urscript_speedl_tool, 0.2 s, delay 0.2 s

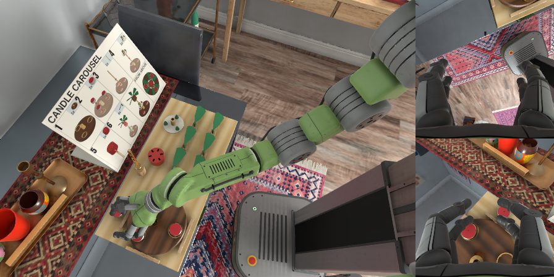R -225 789 114, -70 68 -23, -32 0 95, 45, tips 18 -31 147, 18 31 146, -18 31 146, -18 -31 146. L -28 693 -109, -2 100 1, 70 1 71, 126, tips 18 74 147, 18 -74 147, -18 -74 147, -18 74 147. Base. Camera 894, 3 90 44, 100 -4 0

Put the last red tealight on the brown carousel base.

speedl(in_tool([-0.005, 0.089, 0.087, -0.44, 0.10, 0.38]), a=5) # right
rq_move(163) # right
set_thumb([0.000, 0.000, 0.000]) # right
set_index([0.000, 0.000, 0.000]) # right
set_middle([0.000, 0.000, 0.000]) # right
set_ring([0.000, 0.000, 0.000]) # right
speedl(in_tool([0.000, 0.000, 0.000, 0.00, 0.00, 0.00]), a=5) # left
rq_move(0) # left
set_thumb([0.000, 0.000, 0.000]) # left
set_index([0.000, 0.000, 0.000]) # left
set_middle([0.000, 0.000, 0.000]) # left
set_ring([0.000, 0.000, 0.000]) # left
set_base([0.000, 0.000, 0.00])
